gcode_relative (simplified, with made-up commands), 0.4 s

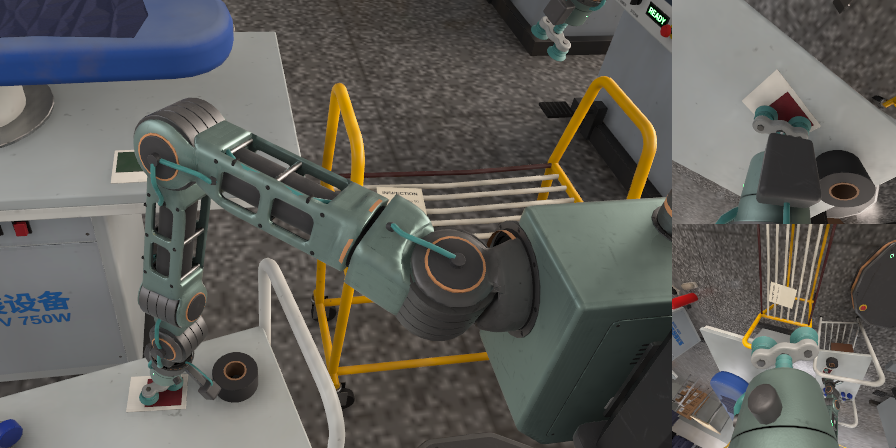R 525 -59 1064, 30 14 -94, -89 -33 -33, 40. L 279 610 548, 12 26 -96, 53 -83 -16, 40. Camera -371 479 1551, 71 -17 -69, -16 -98 7

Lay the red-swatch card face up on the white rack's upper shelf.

T2 G91 G1 X0.0 Y0.7 Z70.4 A1.1 B-2.0 C-0.5 S40.0
